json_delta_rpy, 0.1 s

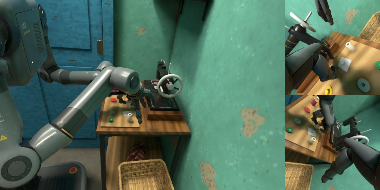R 519 -125 134, 30 -16 -94, 49 87 1, 96, tips 17 -13 122, 29 106 123, 6 107 125, -18 107 121. L 492 56 56, 15 11 -98, -92 38 -9, 12, tips 17 -27 107, 26 -66 109, 6 -44 75, -13 -40 67. Base. Camera 332 -662 548, 26 82 -50, 96 -25 10

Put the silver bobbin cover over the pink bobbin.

{"left": {"position": {"x": -0.2, "y": -3.4, "z": -8.3}}}
